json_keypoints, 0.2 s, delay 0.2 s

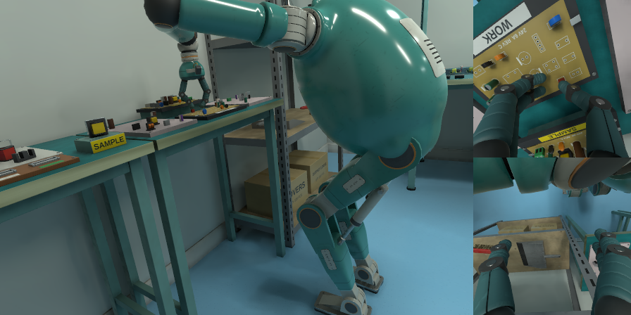R 220 -283 1036, 1 -1 -100, 0 100 -1, 126, tips 0 -75 146, 12 74 147, -12 74 147. L 459 267 843, 1 1 -100, 48 88 1, 19, tips 0 18 145, 12 -17 147, -12 -17 146. Base. Camera -321 1001 949, 62 -73 -29, -78 -61 -12
{"right": {"points": [218.8, -282.1, 1155.6, 219.6, -355.9, 1036.0, 219.8, -209.8, 1035.1], "thumb": [0.0, -74.9, 145.6], "index": [11.5, 73.6, 146.7], "middle": [-11.5, 73.6, 146.7]}, "left": {"points": [457.8, 265.9, 963.3, 468.4, 283.6, 843.5, 449.9, 249.7, 843.1], "thumb": [0.0, 18.4, 145.0], "index": [11.5, -17.3, 146.5], "middle": [-11.5, -17.4, 146.0]}, "base": [0.0, 0.0, 0.000]}

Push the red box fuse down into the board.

{"right": {"points": [219.2, -281.9, 1155.8, 220.0, -355.7, 1036.2, 220.1, -209.6, 1035.3]}, "left": {"points": [458.7, 267.4, 955.5, 469.2, 285.1, 835.7, 450.4, 250.8, 835.4], "thumb": [0.0, 19.2, 146.3], "index": [11.5, -17.1, 146.6], "middle": [-11.5, -17.4, 147.0]}, "base": [0.1, -0.1, 0.000]}
